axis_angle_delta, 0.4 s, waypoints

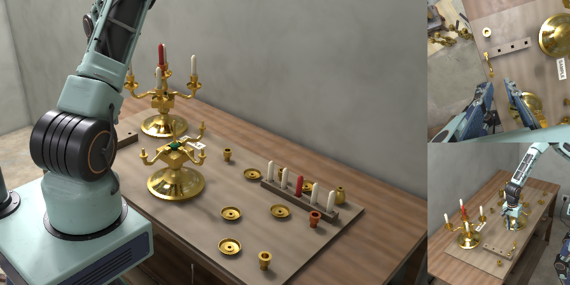R 354 423 984, 0 4 -100, 100 0 0, 31. Base. Camera -275 -616 1613, 62 60 -51, 70 -71 1

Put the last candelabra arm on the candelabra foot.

position: -3.1 8.6 -6.5; rotation: 0.93 -0.38 0.02 1.4
base: 0.0 0.0 0.0
